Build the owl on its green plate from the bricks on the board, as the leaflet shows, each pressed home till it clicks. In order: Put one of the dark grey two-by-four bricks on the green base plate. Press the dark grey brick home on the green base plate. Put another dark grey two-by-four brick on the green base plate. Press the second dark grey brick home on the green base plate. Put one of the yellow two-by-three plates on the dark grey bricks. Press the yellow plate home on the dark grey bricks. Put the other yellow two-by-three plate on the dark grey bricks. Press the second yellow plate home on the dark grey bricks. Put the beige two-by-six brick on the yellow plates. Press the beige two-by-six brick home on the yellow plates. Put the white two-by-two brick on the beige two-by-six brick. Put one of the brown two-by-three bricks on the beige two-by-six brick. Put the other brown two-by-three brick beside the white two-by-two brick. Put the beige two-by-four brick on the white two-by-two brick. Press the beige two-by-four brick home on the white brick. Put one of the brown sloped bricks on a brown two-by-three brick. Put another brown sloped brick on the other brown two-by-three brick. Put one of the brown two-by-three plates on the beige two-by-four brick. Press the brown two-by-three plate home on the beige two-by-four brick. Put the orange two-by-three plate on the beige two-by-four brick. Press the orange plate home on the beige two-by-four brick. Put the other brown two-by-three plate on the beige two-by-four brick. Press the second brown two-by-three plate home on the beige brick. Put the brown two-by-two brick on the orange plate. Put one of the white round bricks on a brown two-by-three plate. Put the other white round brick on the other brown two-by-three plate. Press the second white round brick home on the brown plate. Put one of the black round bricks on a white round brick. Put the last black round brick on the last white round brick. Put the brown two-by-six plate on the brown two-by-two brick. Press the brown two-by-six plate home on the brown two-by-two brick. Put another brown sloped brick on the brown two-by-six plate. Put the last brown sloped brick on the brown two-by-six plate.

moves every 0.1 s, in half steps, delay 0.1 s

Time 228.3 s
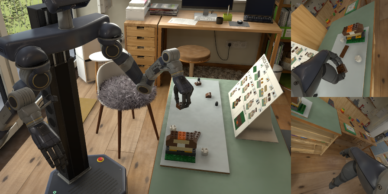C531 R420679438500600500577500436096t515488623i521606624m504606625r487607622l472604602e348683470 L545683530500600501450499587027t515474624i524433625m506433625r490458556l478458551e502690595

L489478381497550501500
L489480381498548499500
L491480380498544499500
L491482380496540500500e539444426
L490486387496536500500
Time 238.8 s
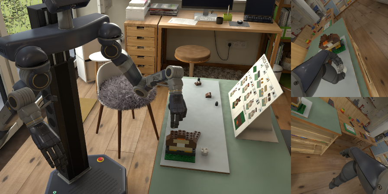C531 R420679438500600500577500436096t515488623i521606624m504606625r487607622l472604602e348683470 L535696514500600499492501600025t516474624i524434625m507433626r490460560l479461554e499693591

L494408437500516500500m499507497r500499497l500499498
L490414423502518501500
L488428411500518500500
L489450405500516500500t500487497i499506498m500508497r500499499l500499499
L489474402500514500500t501485496i499507498
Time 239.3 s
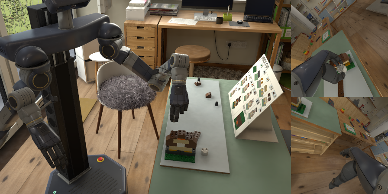C531 R420679438500600500577500436096t515488623i521606624m504606625r487607622l472604602e348683470 L533674493500600501508499600025t516474624i524434625m506434625r490459557l479460552e519674575

L490494419498510499500t501483496m500509497r499499499e510466446
L494510449498506499500r499499499l500499500e500486470
L498514476e498498487
Lt501486496i499506498m500508497r500499499
Lt500489497i499504499m500507497
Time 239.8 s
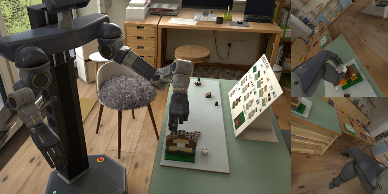C531 R420679437500600500577500436096t515488623i521606624m504606625r487607622l472604602e348683470 L532674477500600501515499599025t516474624i524434625m506434625r490457556l478458551e521666562

L499500502
Lm499507498
hold
hold
L501508503498502499500
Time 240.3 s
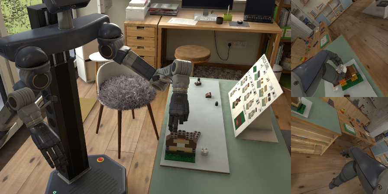C531 R420679438500600500577500436096t515488623i521606624m504606625r487607622l472604602e348683470 L532674476500600501515499599025t515474624i524434625m506434625r490457556l478458551e521666562

L502516501
L502520501500502500500
L502520501
L502514501
L502508501
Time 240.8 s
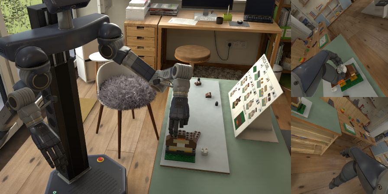C531 R420679438500600500577500436096t515488623i521606624m504606625r487607622l472604602e348683470 L532679476501600500516500599025t515474624i524434625m506434625r490457556l478458551e520669563

L501506503
L499506502
hold
hold
Lt500488497i499505499m500507497
L499502502
